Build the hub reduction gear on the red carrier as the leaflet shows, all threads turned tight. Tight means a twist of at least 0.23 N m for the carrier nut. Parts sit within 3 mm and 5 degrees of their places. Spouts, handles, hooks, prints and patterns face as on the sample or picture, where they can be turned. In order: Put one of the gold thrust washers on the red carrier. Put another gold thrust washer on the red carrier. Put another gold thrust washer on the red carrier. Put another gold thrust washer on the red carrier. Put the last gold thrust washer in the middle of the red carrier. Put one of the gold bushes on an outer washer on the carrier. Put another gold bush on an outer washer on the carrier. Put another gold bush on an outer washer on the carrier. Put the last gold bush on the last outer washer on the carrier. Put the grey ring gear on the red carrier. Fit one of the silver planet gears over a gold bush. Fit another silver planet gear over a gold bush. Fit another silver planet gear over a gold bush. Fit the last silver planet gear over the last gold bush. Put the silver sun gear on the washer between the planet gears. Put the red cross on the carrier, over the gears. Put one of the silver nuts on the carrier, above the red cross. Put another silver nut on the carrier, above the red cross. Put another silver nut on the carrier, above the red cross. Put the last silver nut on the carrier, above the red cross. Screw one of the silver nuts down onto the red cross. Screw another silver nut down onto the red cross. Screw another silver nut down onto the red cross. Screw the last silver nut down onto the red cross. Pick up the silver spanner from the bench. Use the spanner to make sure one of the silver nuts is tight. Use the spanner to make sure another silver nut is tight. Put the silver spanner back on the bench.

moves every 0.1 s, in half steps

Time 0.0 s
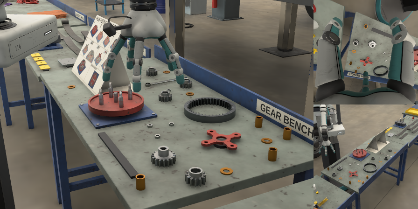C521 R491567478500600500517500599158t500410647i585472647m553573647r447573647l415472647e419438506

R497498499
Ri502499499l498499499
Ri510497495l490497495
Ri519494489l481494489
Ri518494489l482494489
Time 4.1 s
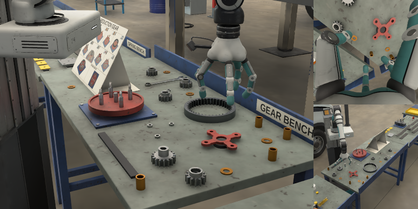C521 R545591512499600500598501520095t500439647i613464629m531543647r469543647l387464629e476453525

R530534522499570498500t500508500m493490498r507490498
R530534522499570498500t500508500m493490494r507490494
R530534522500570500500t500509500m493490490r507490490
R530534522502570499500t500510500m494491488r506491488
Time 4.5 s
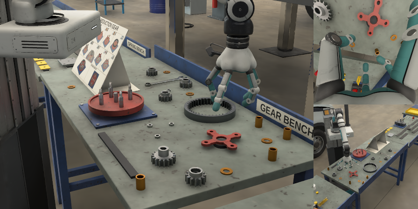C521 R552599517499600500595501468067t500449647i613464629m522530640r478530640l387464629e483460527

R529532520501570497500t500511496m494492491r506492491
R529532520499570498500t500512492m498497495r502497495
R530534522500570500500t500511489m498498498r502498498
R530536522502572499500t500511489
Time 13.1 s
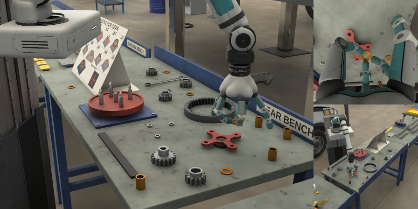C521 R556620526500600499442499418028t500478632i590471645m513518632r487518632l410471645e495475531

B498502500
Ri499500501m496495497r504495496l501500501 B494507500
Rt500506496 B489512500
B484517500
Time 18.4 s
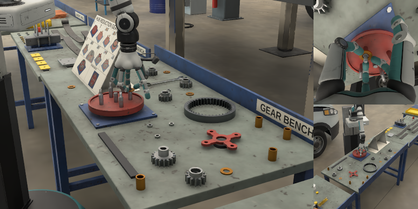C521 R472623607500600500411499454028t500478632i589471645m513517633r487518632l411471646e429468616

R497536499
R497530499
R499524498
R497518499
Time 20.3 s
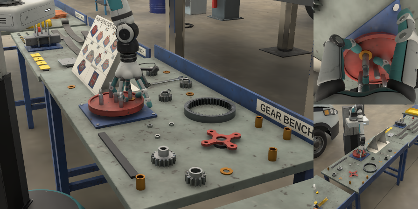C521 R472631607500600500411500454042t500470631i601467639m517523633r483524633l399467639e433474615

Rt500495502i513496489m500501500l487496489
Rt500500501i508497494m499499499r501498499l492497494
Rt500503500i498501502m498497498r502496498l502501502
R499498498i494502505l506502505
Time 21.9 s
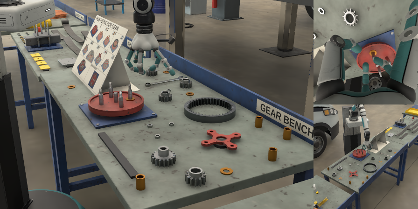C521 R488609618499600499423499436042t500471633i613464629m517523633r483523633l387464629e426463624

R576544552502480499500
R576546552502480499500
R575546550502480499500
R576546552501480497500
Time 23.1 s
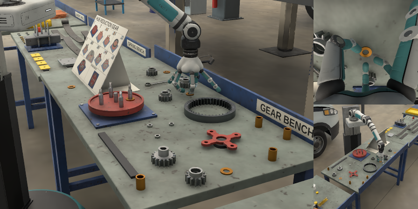C521 R530639646499600500449499414042t500471633i613464629m517523633r483523633l387464629e446517638

R502510499
hold
hold
hold
R497506499t500504500m498497500r502497500
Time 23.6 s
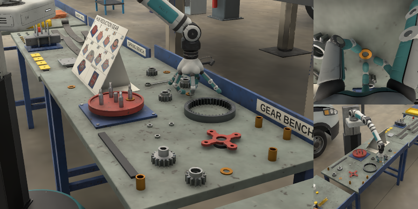C521 R531640646500600500449500414042t500471633i613464629m517523633r483523633l387464629e446519638

R497512499t500506500m497496500r503496500
R497510499m497496500r503496500
R497504499t500505500m497496500r503496500
Rt500502500m499498500r502498500
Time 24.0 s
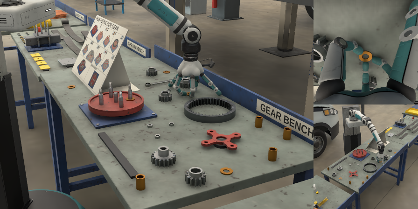C521 R531642646500600500449500414031t500477633i613464629m514519633r486519633l387464629e446522639

Rt500502498i498500502m498498498r502497498l502500501
R496500497i496501503l504501503
R496498497t500503498i496501504m498497498r502497498l505501504
R496488497i497501503l503501503
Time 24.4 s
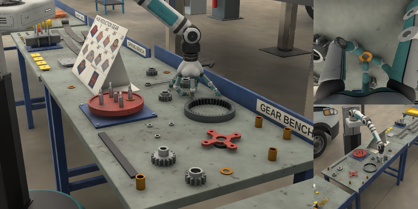C521 R530642646500600500449500414029t500478631i609464632m513518631r487518632l391464632e446521638

R496474497i496502504m499498500l503501503
R496454497500496500500i498501502m498498499l504502503
R491438496500490500500t500504498r502497498l505502504
R473434488500484500500i499500501m498497498l506502504
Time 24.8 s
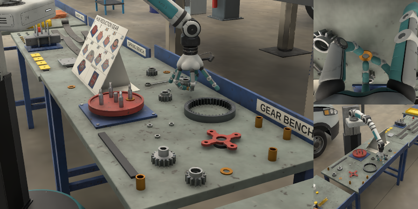C521 R530634646500600500452500412028t500478632i607465635m513518632r487518632l395466636e446512638

R452438479500478500500t500505498i498500501m497496498r503496498l505502504
R426450470500472500500t500505497i497501502l506502504
R409464463500468500500t500506496i497501502m497495497r504495497l506502504
R399472457500466500500t500507495i495502504m496494496r504494496
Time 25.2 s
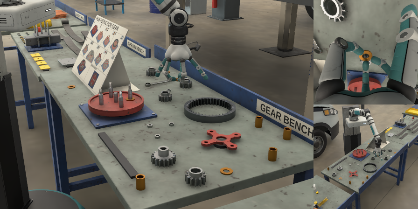C521 R518624641501600500467500406028t500478633i604466636m513518633r487518632l401468640e442490636

R397474454501464502500t500508495i494502504l504501502
R396474457501462502500i494502504r505493496l504501502
R396474457499460503500l505501502
R396472457499460503500i495501503l504501502
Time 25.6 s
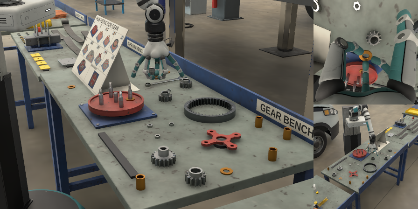C521 R497619632501600500494500400028t500478633i598468641m513518633r487518633l406469642e433472631

R396472457500462500500t500507495i495501503r504494496l504501502
R396474457500464500500
R396474457499464503500t500506496l502501501
R401474456499468503500i499501501m497495497r504495496
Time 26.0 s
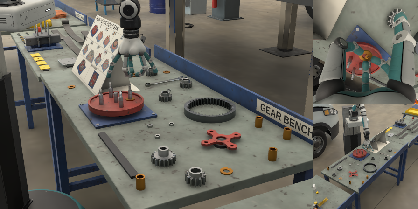C521 R472612622501600500526500403028t500478633i594469643m513518633r487518633l410471645e424460626

R407478460500472500500
R423490467500480500500
R441502475499488503500i501500499r503495496
R464512484499494503500
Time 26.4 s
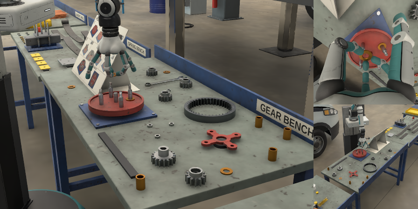C521 R455610616500600500541500409028t500478633i593470644m513518633r487518633l411471645e417453621

R484516491
R492512498i499500500
Ri497501501
R497498499
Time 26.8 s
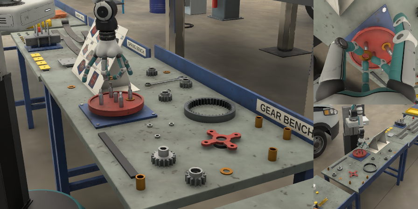C521 R453613615500600500542500409028t500478633i592470644m513518633r487518633l411471645e418455620

Ri497501501
hold
R499504498
R501510497
R501520497
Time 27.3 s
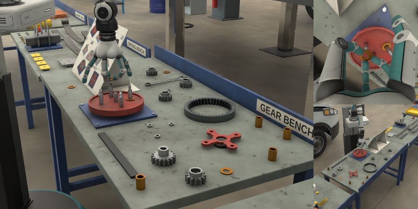C521 R453614614500600500542500409028t500478633i589471645m513518633r487518633l411471645e419456620

R499528498
R497532499
R499534498
R497536499
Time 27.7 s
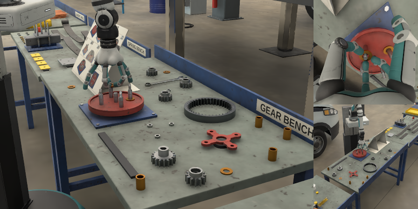C521 R453621614500600500542500409028t500478633i589471645m513518633r487518633l411471645e424461619

R497536499
R499532498
R499528498
R497522499
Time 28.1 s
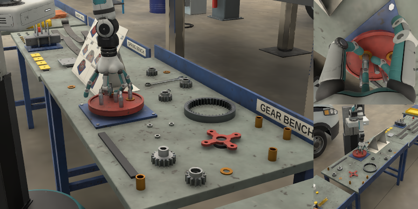C521 R453628614500600500542500409028t500478633i589471645m513517633r486518633l411471645e429467618

R497516499499500498500
R499510498
R499506498
hold
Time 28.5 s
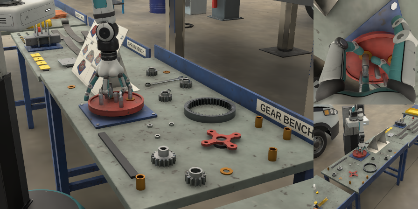C521 R453631614500600500542499409028t500478633i589471645m513517633r486518633l411471645e431469618

hold
Rt500504497m498497497r503496497
Rt500502499m499499499r501499499
Rt500499500m500501500r500501500
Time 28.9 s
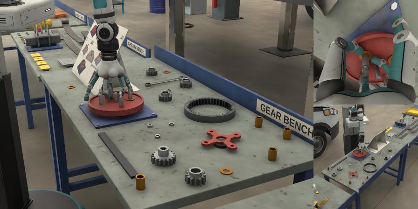C521 R453631614500600500542499409028t500478633i589471645m513517632r486518633l411471645e431469618

hold
Rt500498500m501501500r499501500
Rm502501500r499501500
Rt500496500m503503500r497503500
Rt500492500i508497496m504505500r496505500l492497496
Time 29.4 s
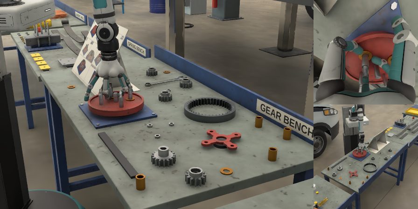C521 R453631614500600500542500409033t500475632i590471645m515520632r484520633l410471645e431469618

Rt500491501i513496493m503505500r497505500l487496492
Rt500493501i513496492r499503500l487496492
Rt500495501i513496491l487496491
Rt500496501i511496491
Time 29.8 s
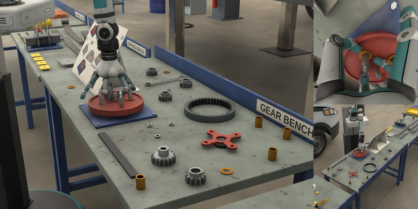C521 R454631614500600500542500409043t500469631i605466636m517524633r483524633l395466635e430469618

R497498499i509497493l493498494
R497486499i506498495l494498495
R496470500t500499502
R498440501t500502501
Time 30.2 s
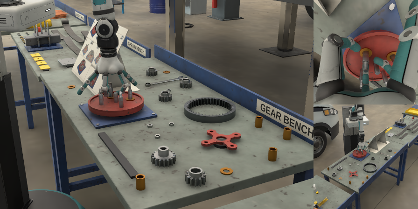C521 R453627614500600500542500409045t500467633i612463629m517524633r483524633l388464630e429467619

R499416498t500503500
R499414498t500503499
R497426499
R497446499
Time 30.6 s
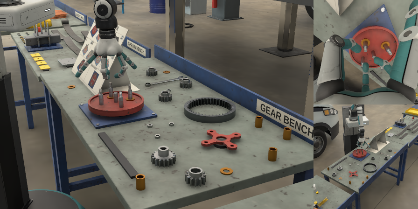C521 R453611615501600499542499409043t500470633i613463629m517524633r483524633l388464629e417454621

R497468499
R499486498
R499494498
hold
hold
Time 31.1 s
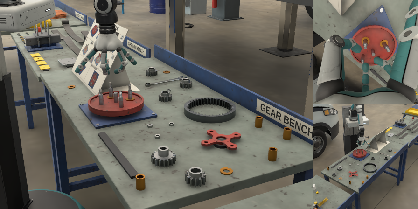C521 R453607615500600500542499409043t500470632i613463629m517524633r483524633l388464629e414451621

hold
hold
B500496500
B501486500
B501472500
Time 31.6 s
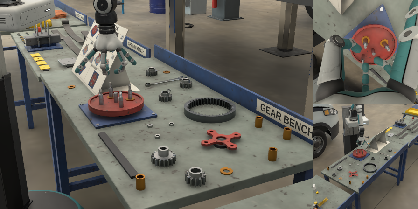C521 R453607613500600499542499409043t500470632i613463629m517524633r483524633l388464629e413451619

B502458500
B502447500
B503442500
B503441500
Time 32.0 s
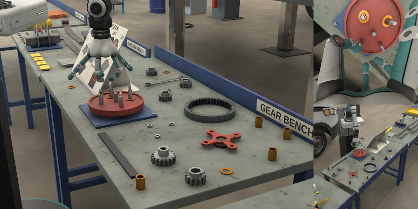C521 R450607591500600500542500409043t500470632i613463629m517524633r483524633l388464629e411451598

B502444500
B502451500
B502462500
B501476500
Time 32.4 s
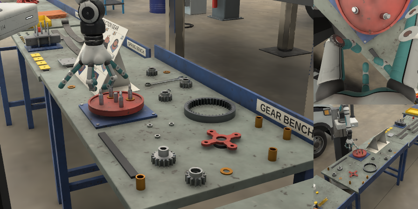C521 R448607571500600500542500409043t500470632i613463629m517524633r483524633l388464629e408451577

B500490500
hold
hold
hold
